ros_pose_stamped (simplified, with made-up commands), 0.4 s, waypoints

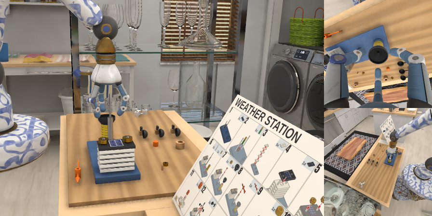R 408 -44 1022, 0 -1 -100, 76 65 0, 63, tips 0 -40 146, 35 20 146, -34 20 146. Base. Camera 281 -1132 1336, 26 93 -27, 96 -26 3
pose: {position: {x: 0.4084, y: -0.0443, z: 1.0224}, orientation: {x: 0.420, y: 0.907, z: -0.004, w: 0.003}}
gripper: {position: 0.0634}
thumb: {thumb_x: 0.0000, thumb_y: -0.0397, thumb_z: 0.1465}
index: {index_x: 0.0346, index_y: 0.0197, index_z: 0.1463}
middle: {middle_x: -0.0342, middle_y: 0.0200, middle_z: 0.1462}
base: {forward: 0.0000, left: 0.0000, turn_left: 0.000}

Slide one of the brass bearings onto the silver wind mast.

pose: {position: {x: 0.4084, y: -0.0443, z: 1.0244}, orientation: {x: 0.416, y: 0.909, z: 0.001, w: 0.005}}
gripper: {position: 0.0809}
thumb: {thumb_x: 0.0000, thumb_y: -0.0527, thumb_z: 0.1495}
index: {index_x: 0.0456, index_y: 0.0257, index_z: 0.1493}
middle: {middle_x: -0.0452, middle_y: 0.0260, middle_z: 0.1492}
base: {forward: 0.0001, left: 0.0000, turn_left: 0.000}
